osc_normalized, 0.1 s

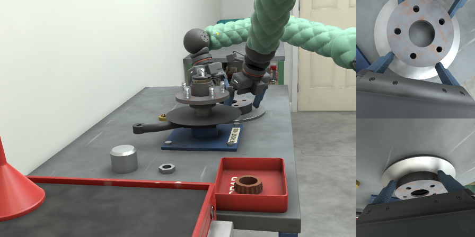R 572 -380 30, -18 38 -91, -89 -45 -1, 110. L 513 -259 31, 18 -38 -91, -90 -44 0, 110. Camera 827 935 373, -9 -95 -29, -99 12 -7

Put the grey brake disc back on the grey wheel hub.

[0.000, 0.003, 0.000, 0.000, 0.000, 0.000, -1.00, 0.000, 0.000, 0.000, 0.000, 0.000, 0.000, -1.00]
